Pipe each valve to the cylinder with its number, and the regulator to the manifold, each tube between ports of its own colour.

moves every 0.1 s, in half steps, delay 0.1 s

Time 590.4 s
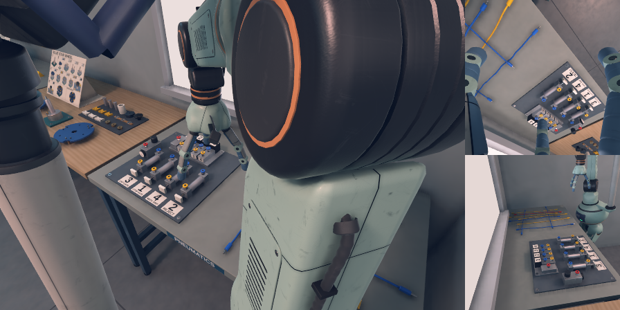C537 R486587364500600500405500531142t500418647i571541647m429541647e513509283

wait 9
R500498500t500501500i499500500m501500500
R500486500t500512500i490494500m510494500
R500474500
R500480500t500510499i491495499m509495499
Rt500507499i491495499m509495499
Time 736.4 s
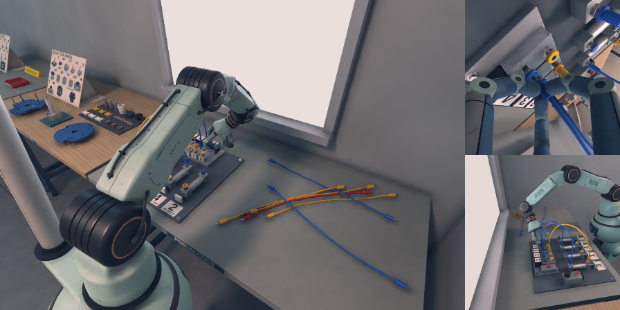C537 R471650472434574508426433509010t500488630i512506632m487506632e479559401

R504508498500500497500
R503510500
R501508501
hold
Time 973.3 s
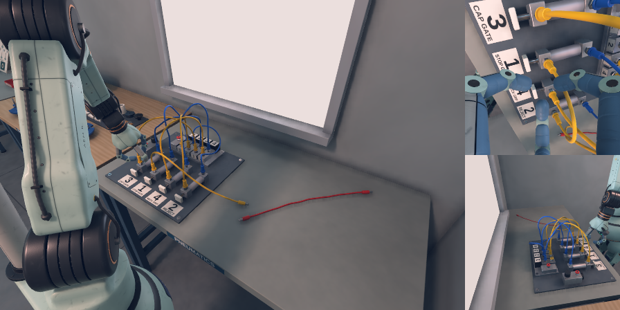C537 R412637431518596519595478522031t500477633i520512633m479512633e423516361

R501466479507528528500
R505468477508528527500
R508468477506528525500
R514470480506528522500
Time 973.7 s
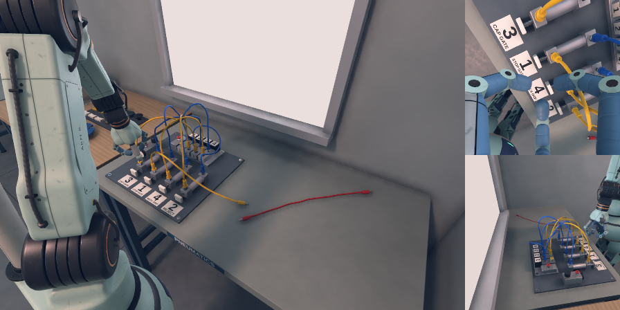C537 R412629427503597523600497501030t500477633i520512633m480512633e428510350

R519474482508528521500
R524478484508530521500
R528482485506532520500
R531486488506532520500
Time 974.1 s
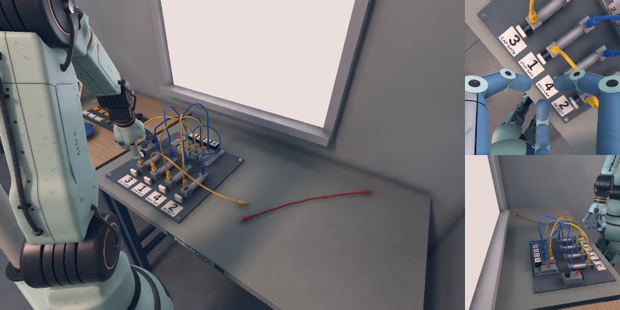C537 R416623423492595529597515479030t500477633i520512633m480512633e433506340

R532488489508532518500
R535490489506534517500
R536492490505534515500
R537494493506534514500
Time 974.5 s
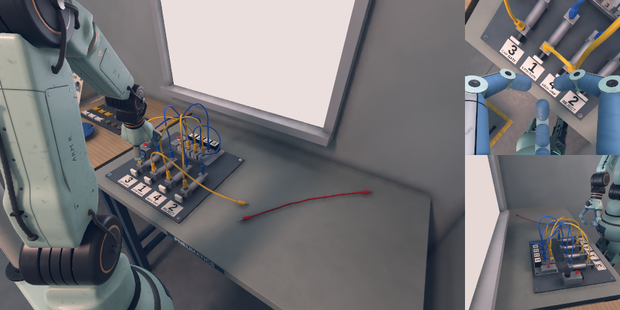C537 R423620420487592537585530457030t500477633i520512633m480512633e435504333

R537494493507534513500
R537496493507536513500
R538498495507536513500
R539500496506534511500
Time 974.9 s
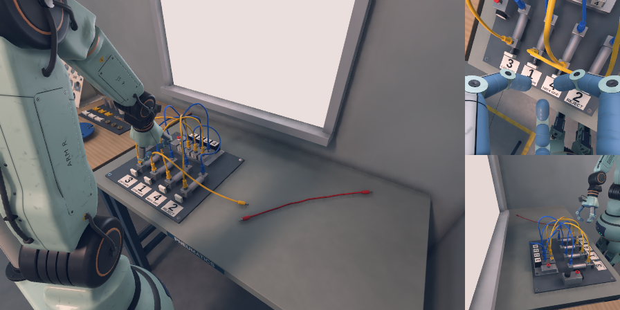C537 R431619419488588545567541438030t500477633i520512633m480512633e436503328

R539500496505536510500
R539500496505536510500
R541500497506536508500
R541502497504536507500
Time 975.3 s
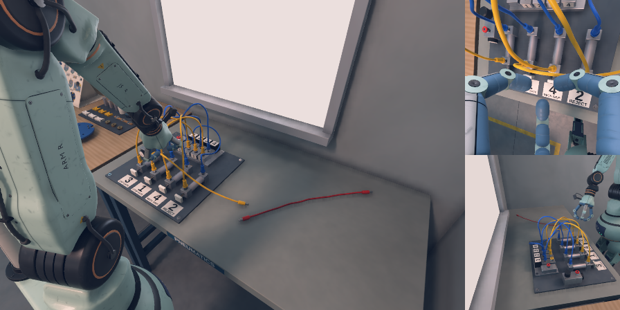C537 R440618418493586551544549425030t500477633i520512633m480512633e436503326

R542504496504538507500
R541504497504538507500
R542506496506538508500
R542508496506536508500
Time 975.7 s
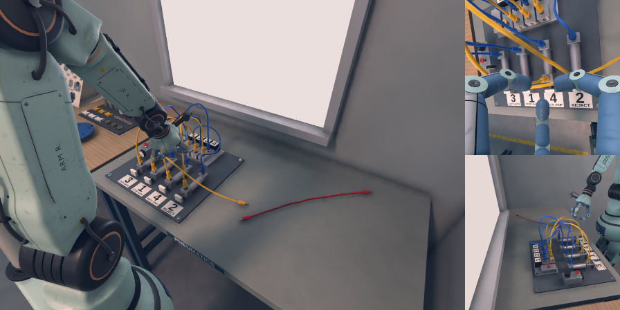C537 R449619418503584555519553418030t500477633i520512633m480512633e436503325

R544510494506536508500
R544512494505536510500
R541514494505536510500
R541516494506536508500
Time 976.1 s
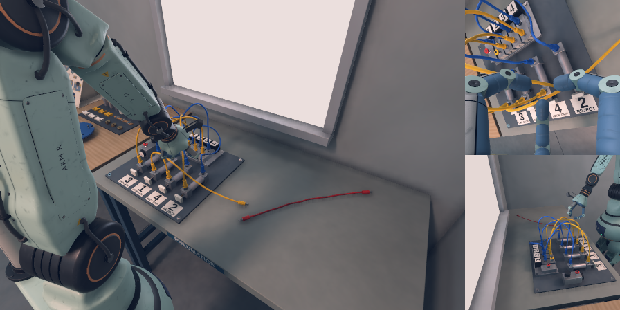C537 R459620417513582556491557418030t500477633i520512633m480512633e437503327

R542518493509538508500
R541520492509536508500
R539522493507536510500
R538524492506536508500
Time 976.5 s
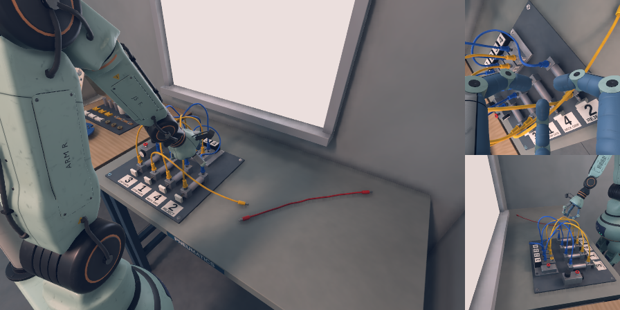C537 R468624416523581555465559427030t500477633i520512633m480512633e439504331

R539526490506536508500
R538530489503538508500
R536532490502538507500
R535534489500538503500
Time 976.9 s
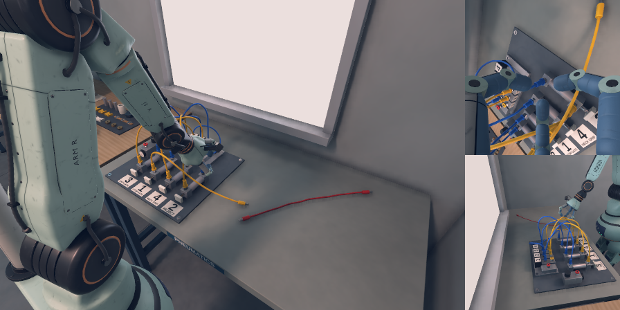C537 R477629414532581550443558442030t500477633i520512633m480512633e442506337

R535536489499538501500
R531538488497538503500
R529540486496538502500
R528540488496538502500
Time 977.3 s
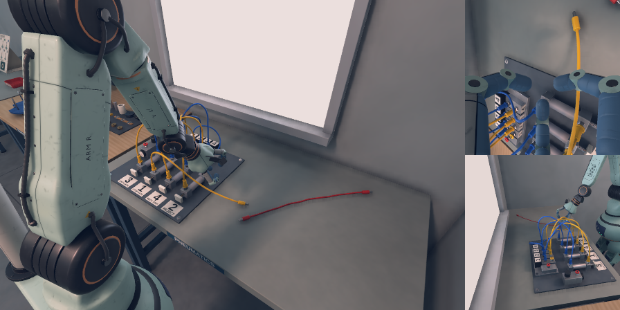C537 R485637411542582539427556461030t500477633i520512633m480512633e445510347

R527542489494538500500
R525540491494536500500
R522538491493534502500
R521534489494532500500
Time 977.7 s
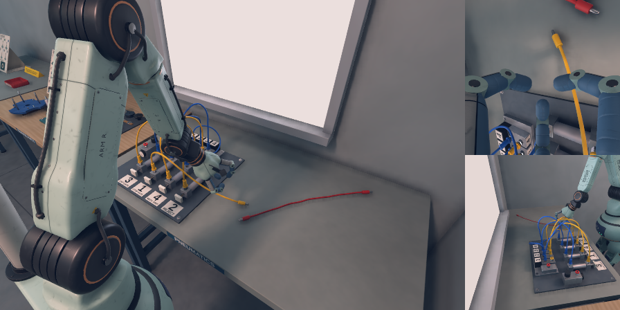C537 R491646408550583522418554481030t500477633i520512633m480512633e449516358

R518530490494528500500
R518530492494526500500
R521532492494522500500
R525540488494518500500
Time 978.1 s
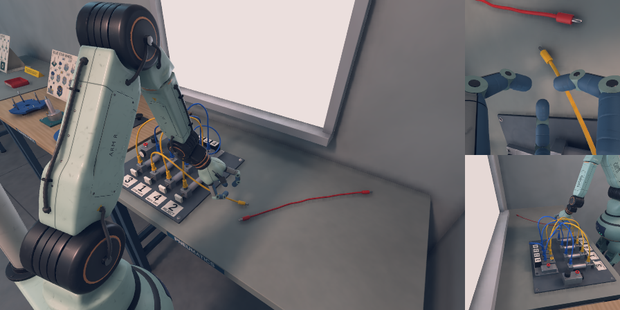C537 R496654405553585506415553498030t500477633i520512633m480512633e452522366

R526542486493512502500
R517528491
hold
hold
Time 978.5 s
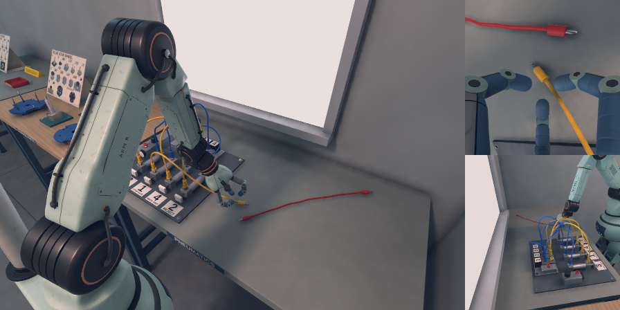C537 R501661403552585498415553504030t500477633i520512633m480512633e456528372

hold
hold
hold
R511506500500500508500
R521514501501500517500
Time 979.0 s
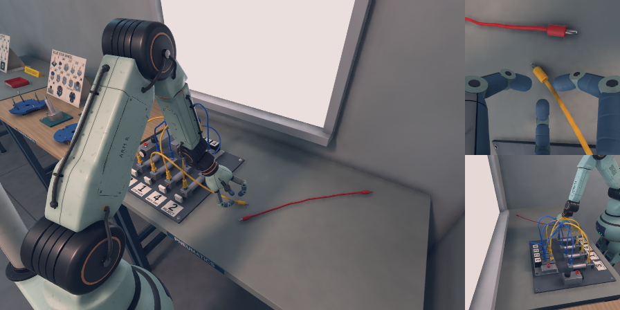C537 R500661403553585498415553503030t500477633i520512633m480512633e456528372

R527518501501500520500
R527518501501500517500
R517522499500500511500
R508526500t500505500i495497500m504497500
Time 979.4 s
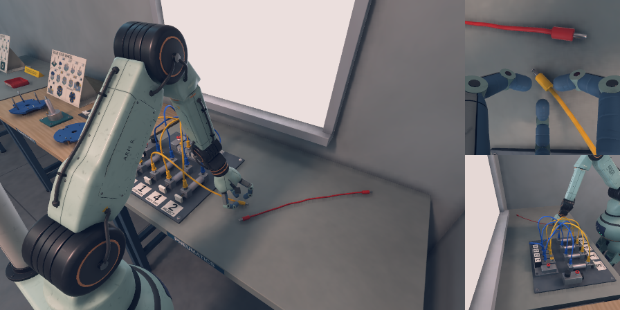C537 R505665403541591498409541504030t500477633i520512633m480512633e462530370

R504518501
R501508501t500505500i495497500m505497500
R500504500t500504500i495497500m505497500
R497504500t500504500i495497500m505498500
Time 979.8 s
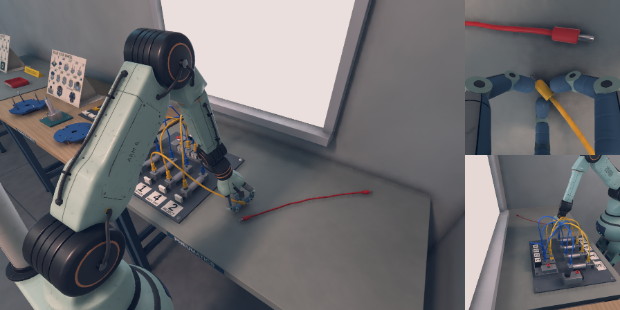C537 R506669403539592498408540504021t500482633i516509633m484509633e465532372

Rt500504500i495497500m505497500
Rt500501499i497498498m502499498
R500502500t500503497i495497495m505497496
hold
